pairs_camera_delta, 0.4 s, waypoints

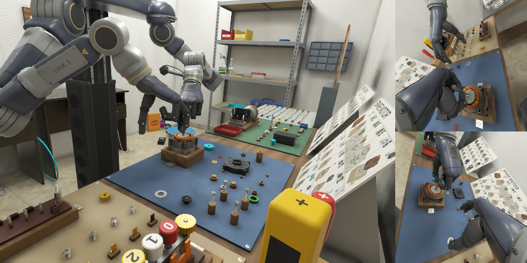R -89 -9 574, -6 95 32, 92 -6 38, 86, tips 15 -4 124, 23 97 126, 7 97 125, -10 40 66, -22 39 60. L -44 -19 722, -7 97 23, 4 -23 97, 0, tips 18 -35 106, 19 -53 108, 6 -45 63, -10 -43 56, -22 -42 51. Base. Camera 332, 6 -95 -32

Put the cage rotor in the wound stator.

R: position x=+0 y=+0 z=+0 thumb thumb_x=+0 thumb_y=-1 thumb_z=+0 index index_x=+0 index_y=+1 index_z=+0 middle middle_x=+0 middle_y=+0 middle_z=+0 ring ring_x=+0 ring_y=+0 ring_z=+0 little little_x=+0 little_y=+0 little_z=-1 | L: position x=+0 y=+8 z=+3 rotation rx=-0.1 ry=+0.0 rz=+0.0 thumb thumb_x=+1 thumb_y=-8 thumb_z=-4 index index_x=+2 index_y=+8 index_z=-6 middle middle_x=+0 middle_y=+0 middle_z=+0 ring ring_x=+0 ring_y=+0 ring_z=+0 little little_x=+1 little_y=+1 little_z=+1 | base forward=+0 left=+0 turn_left=+0.0
